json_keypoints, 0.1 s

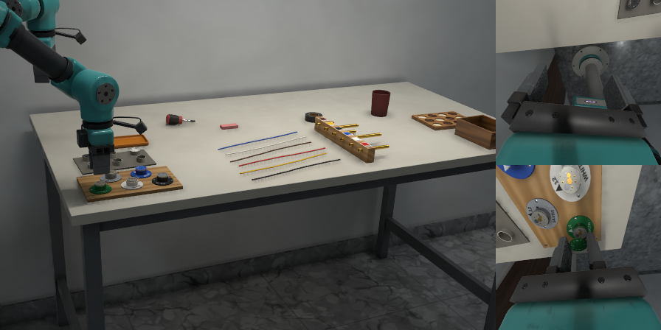R 700 -41 70, 0 0 -100, 28 -96 0, 27. L 538 282 215, 0 0 -100, 0 -100 0, 94. Camera 833 -1523 674, 14 92 -38, 99 -14 4
{"right": {"points": [700.4, -41.2, 190.0, 693.2, -18.6, 70.0, 706.4, -64.1, 70.0]}, "left": {"points": [537.7, 282.2, 334.6, 537.8, 225.1, 214.6, 537.8, 339.1, 214.5]}}

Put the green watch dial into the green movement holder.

{"right": {"points": [700.5, -41.2, 190.2, 694.2, -21.6, 70.2, 705.6, -60.9, 70.2]}}
